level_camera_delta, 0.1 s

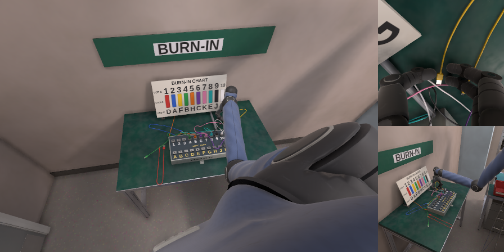R 262 946 831, 2 100 -2, 91 -2 -42, 19, tips 0 -22 158, 15 20 160, -15 20 160. Base. Head -35 50. Camera 952, 0 77 64, 100 0 0

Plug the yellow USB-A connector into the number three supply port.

R500504500500500500501t500500500i500500500m500500500 B500500500 E501500
